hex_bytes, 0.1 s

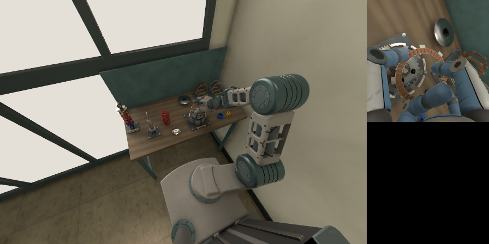R 116 626 588, -28 76 59, 78 -19 60, 94, tips 0 -58 157, 22 0 158, 0 55 159, 24 0 98. Base. Camera 749, 0 81 59, 100 0 0

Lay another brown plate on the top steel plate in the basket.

7A87B681D7F37CA8FD810800800800800800800800800800800800800800800800
